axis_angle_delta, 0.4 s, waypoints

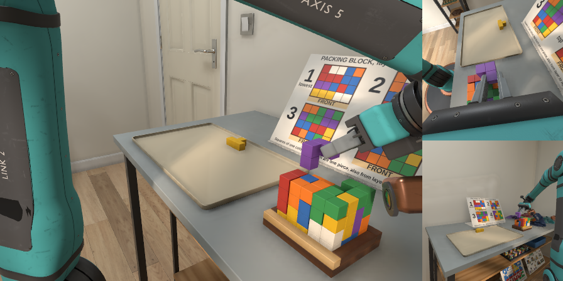R 428 -321 147, 20 74 -64, 97 -26 0, 21. Camera -19 -463 321, 68 64 -35, 68 -73 0

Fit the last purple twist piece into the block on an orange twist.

position: 0.0 0.0 -1.3; gripper: 0.0
